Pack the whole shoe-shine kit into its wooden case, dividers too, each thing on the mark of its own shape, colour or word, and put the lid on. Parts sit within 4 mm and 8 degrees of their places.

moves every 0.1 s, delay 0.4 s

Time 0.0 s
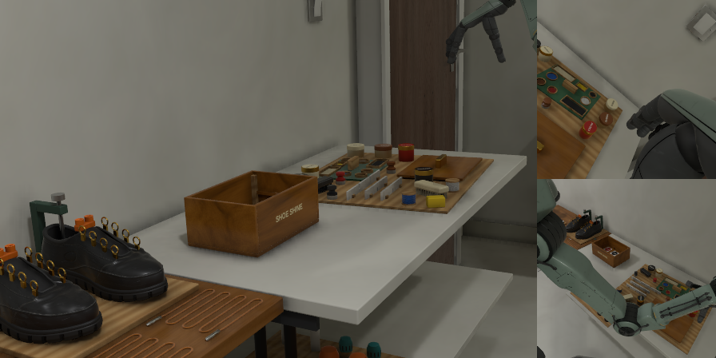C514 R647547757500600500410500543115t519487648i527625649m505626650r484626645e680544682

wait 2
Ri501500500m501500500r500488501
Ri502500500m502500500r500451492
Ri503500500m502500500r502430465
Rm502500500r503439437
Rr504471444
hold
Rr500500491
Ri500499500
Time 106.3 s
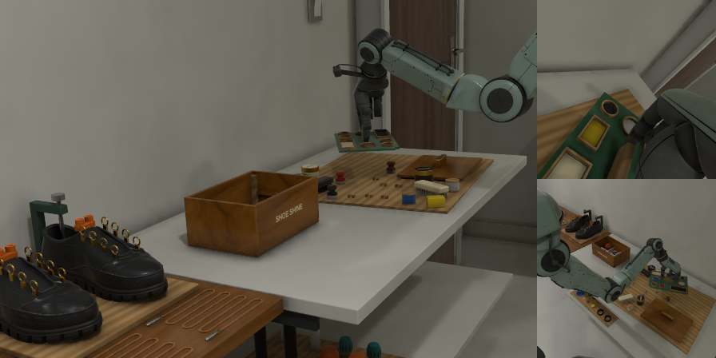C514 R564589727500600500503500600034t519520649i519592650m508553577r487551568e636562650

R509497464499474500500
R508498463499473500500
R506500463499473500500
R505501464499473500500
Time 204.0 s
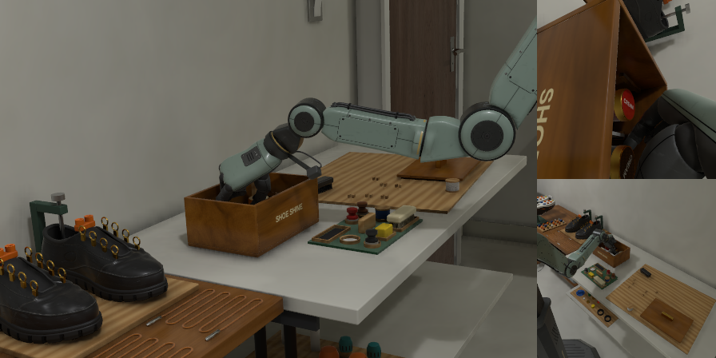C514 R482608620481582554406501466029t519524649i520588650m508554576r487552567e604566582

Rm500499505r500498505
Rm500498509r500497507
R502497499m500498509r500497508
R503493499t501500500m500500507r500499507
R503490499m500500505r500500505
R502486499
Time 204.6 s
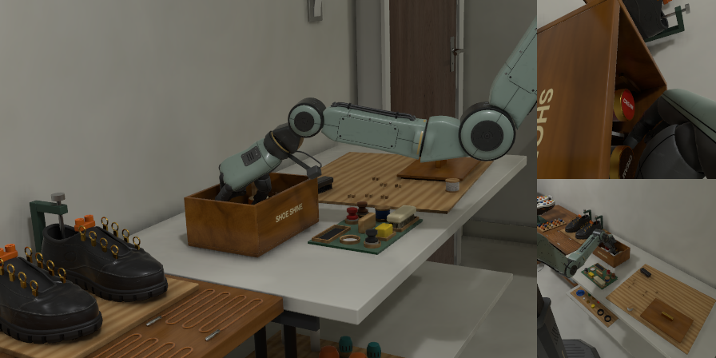C514 R482608620481582554406501466033t519521649i519591650m508554577r487551568e604566582

R501482499r500500502
R501477501
R504470508498503500500
R510467517495507500500
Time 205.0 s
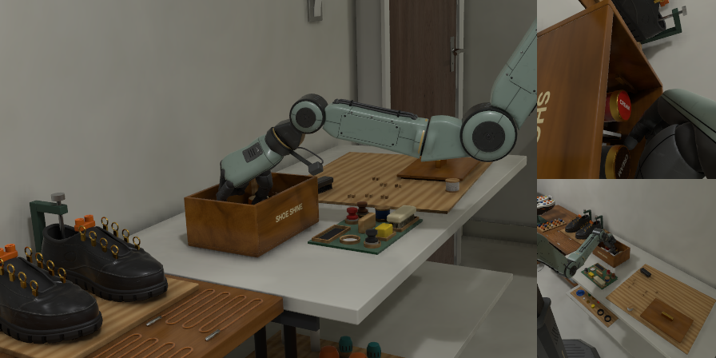C514 R483606619481582554406501466032t519521649i519591650m508552587r487548578e604566582

R519472533492513501500
R526481546489518501500
R530491552487520501500
R531497554487521502500
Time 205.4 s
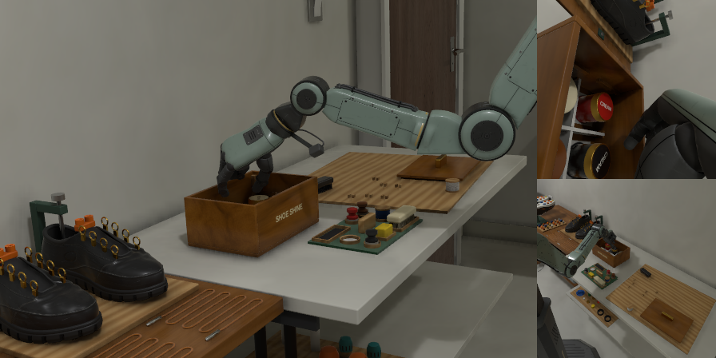C514 R485595620481582554406500467032t520521649i520591650m508552589r487548580e603566583

R532503555487522502500
R531506554487521501500
R531510553488521501500
R531512553488521502500
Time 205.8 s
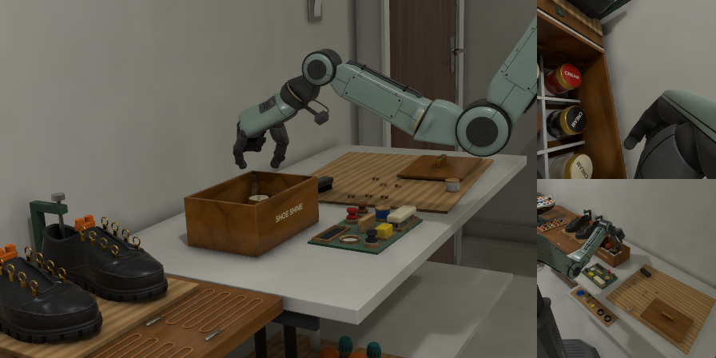C514 R496587638491590543401494491032t520521649i520591650m508552589r487548580e605565589

R531515553488521502500
R531517552488520502500
R528520546489518501500
R524521539491515501500
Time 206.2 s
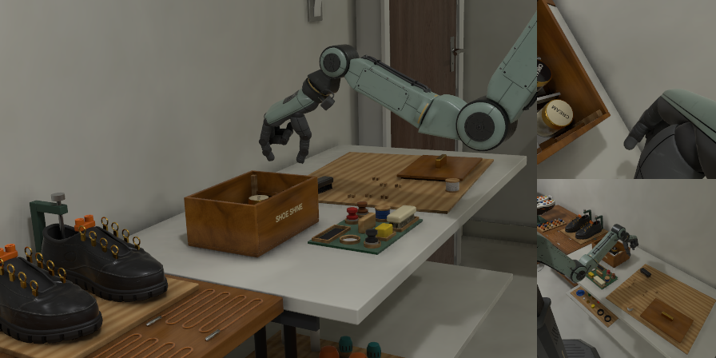C514 R511590661499597525404493525032t520521649i520591650m508552589r487548580e609565599

R516518526495510501500
R508515513498506501500
R503508505
hold
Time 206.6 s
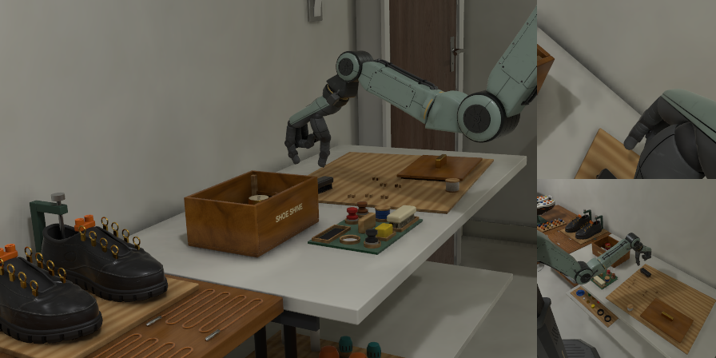C514 R525598682501600506416498554032t520521649i520591650m508552589r487548580e612562609

hold
hold
hold
hold
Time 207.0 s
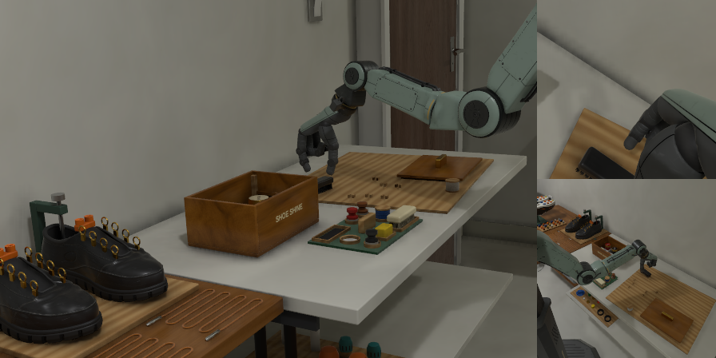C514 R530604690500600500422500563032t520521649i520591650m508552589r487548580e614561612

R500499498
hold
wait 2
R500506500t500504500i500497500
R500513501t500502500i500498500
